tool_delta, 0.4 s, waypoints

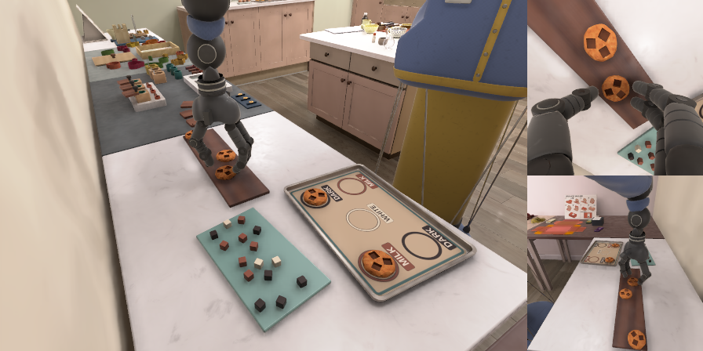R -119 389 619, 1 100 0, 96 -1 -27, 56, tips 0 -40 177, 15 38 178, -15 39 178. Camera 1219, -3 58 82, 100 5 0

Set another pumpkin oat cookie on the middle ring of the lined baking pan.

R499499518500500500501t500500500i500501500m500500500
